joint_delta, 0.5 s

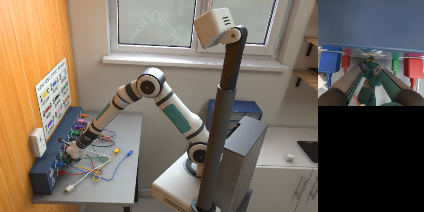R joints -22 36 106 -106 -10 -127, 658 288 45, 47 36 -81, -8 -89 -45, 15, tips 0 24 108, -23 9 81, 3 14 143, 4 -8 129, -15 -6 145. Torso joints 672. Base. Camera -285 824 944, 51 -71 -48, -80 -60 5

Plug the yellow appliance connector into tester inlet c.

R500504494503500498514t500505492i503498512m507509499r504496494l488496499 B500500500
